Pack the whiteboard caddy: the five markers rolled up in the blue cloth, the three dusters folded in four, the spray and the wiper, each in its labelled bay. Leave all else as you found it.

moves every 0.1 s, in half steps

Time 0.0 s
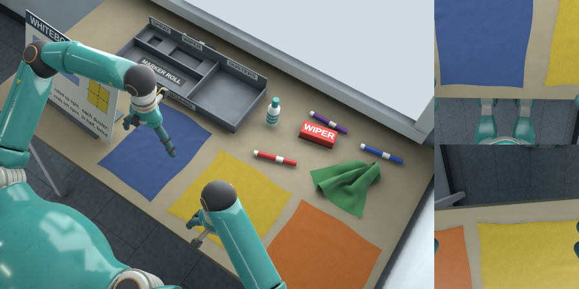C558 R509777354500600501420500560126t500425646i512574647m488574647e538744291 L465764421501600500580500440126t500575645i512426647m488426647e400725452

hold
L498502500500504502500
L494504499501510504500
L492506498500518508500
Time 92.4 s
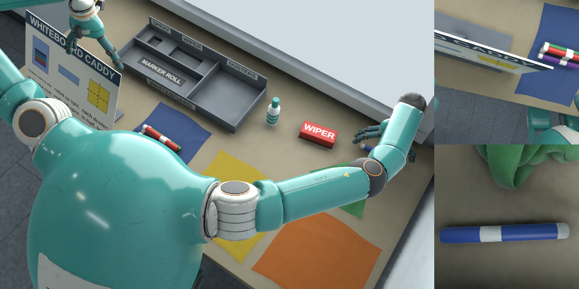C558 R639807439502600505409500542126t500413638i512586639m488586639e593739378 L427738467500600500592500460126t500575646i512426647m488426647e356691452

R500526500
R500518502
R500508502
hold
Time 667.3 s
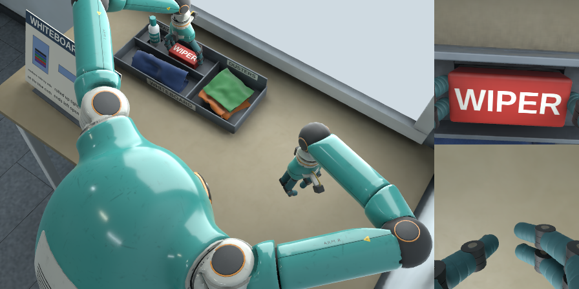C558 R564780394500600500408500461015t500484645i512515646m488515647e594707328 L483803533505600507583500444106t500564646i512441647m488441647e427711489

L500508500
L500506500
L500504500
hold
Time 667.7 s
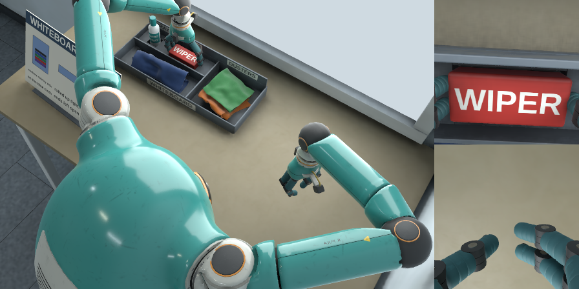C558 R564780394500600500408500461015t500484645i512515646m488515647e594707328 L483805533505600507583500444106t500564646i512441647m488441647e427712489

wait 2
Lt500492502i500506501m500507501
Lt500499500i500500501m500500501
Lt500501500i500498500m500498500
Lt500503500i500498500m500497500
Lt500504500i500497500m500497500
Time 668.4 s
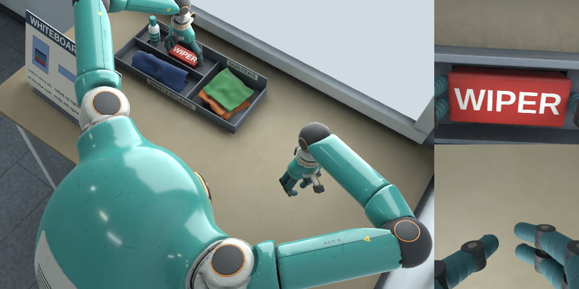C558 R564780394500600500408500461015t500484645i512515646m488515647e594707328 L483804533505600507583500444111t500566645i512439647m488439647e427712489

Lt500507500i500492500m500492500
Lt500504500
Li500495500
Lt500499500
Lm500499500
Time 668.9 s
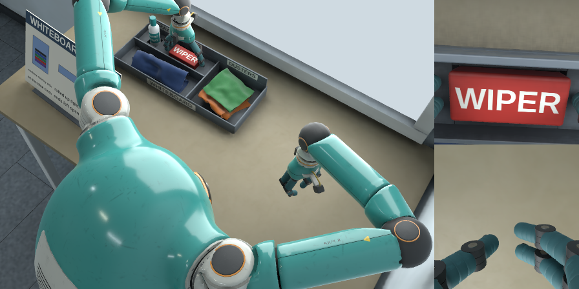C558 R564780394500600500408500461015t500484645i512515646m488515647e594707328 L483804533505600507583500444124t500571645i512430647m488430647e427712489

hold
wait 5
L500496500
L500492500
L500484500
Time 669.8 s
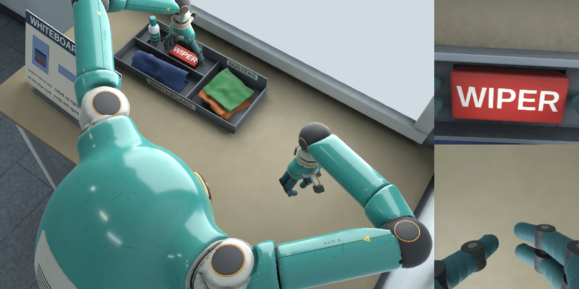C558 R564780394500600500408500461015t500484645i512515646m488515647e594707328 L483803533505600507583500444124t500571645i512430647m488430647e427711489

L498476500
L499472498
L500468498
L500464498
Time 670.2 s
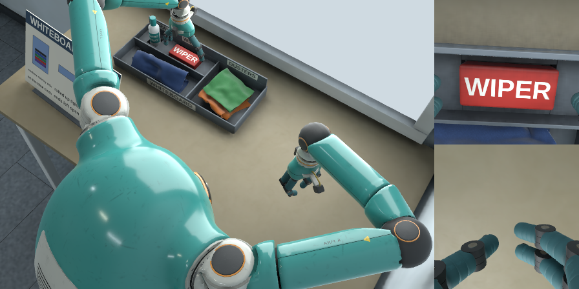C558 R564780394500600500408500461015t500484645i512515646m488515647e594707328 L482797532505600507583500444124t500571645i512430647m488430647e425709488

L499460498
L499454494
L500452492
L500444490
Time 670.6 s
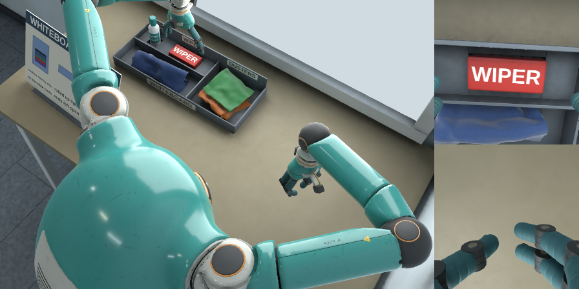C558 R564780394500600500408500461015t500484645i512515646m488515647e594707328 L482786531505600507583500444124t500571645i512430647m488430647e421707487

L503442488
L502452490
L501464494
L501480496
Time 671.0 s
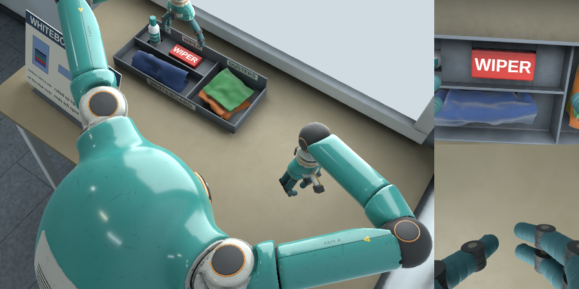C558 R564780393500600500408500461015t500484645i512515646m488515647e594707328 L483776529505600507583500444124t500571645i512430647m488430647e419704485

hold
hold
hold
Rt500491500i500509500m500509500 L502498490t500504500i500496500m500496500
Rt500482500i500517500m500517500 L506496477
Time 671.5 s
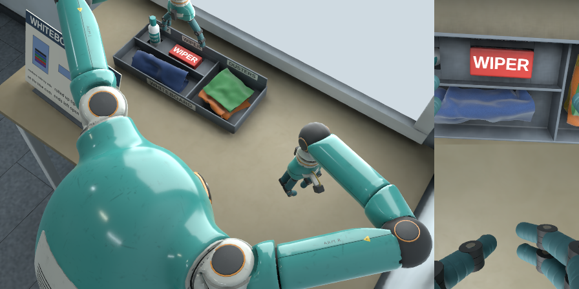C558 R564780394500600500408500461023t500479645i512519646m488520647e594707328 L483776527505600507583500444126t500574645i512428647m488427647e418704485

Rt500476500i500524500m500524500 L507492465
Rt500474500i500527500m500527500 L509490455498500501500i500499500
Rt500473500i500528500m500528500 L512490450
Rt500472500i500528500m500527500 L512492450
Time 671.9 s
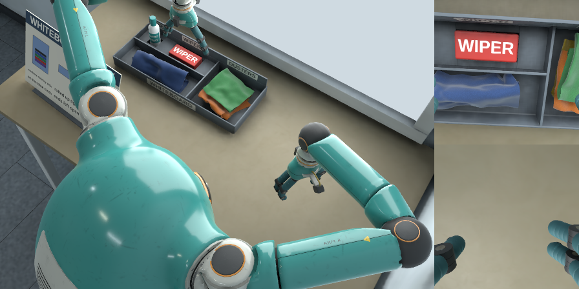C558 R564780394500600500408500461088t500447646i512552647m488552647e594707328 L485774517504600506583500444126t500575645i512426647m488426647e416703484

Rt500476500i500523500m500523500 L510492451
Rt500486500i500514500 L510492451498500501500
Rt500494500i500510499m500510499 L512492450
Rt500495499 L514492450498500501500
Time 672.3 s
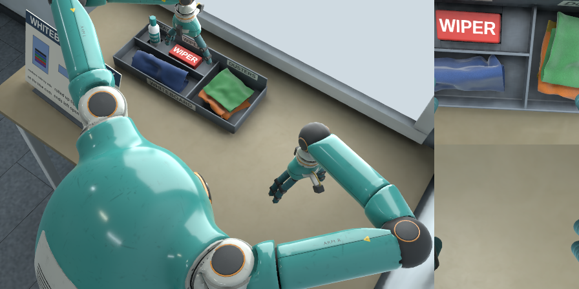C558 R564780394500600500408500461126t500428646i512572647m488572647e594707328 L488772506504600506583500444126t500575645i512426647m488426647e415703483

L512494451
Rt500498500 L512496450e504492499
L512496450498500501500e508490500
L514496452
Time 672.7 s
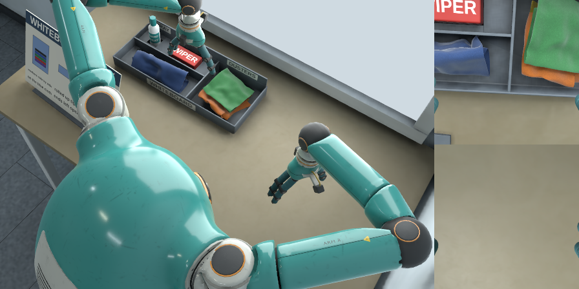C558 R564780393500600500408500461126t500425646i512574646m488574647e594707328 L491771495502600505583501444126t500575645i512426647m488426647e416701483

L514498452
L514498450498498500500
L512498450
L512498451498500501500
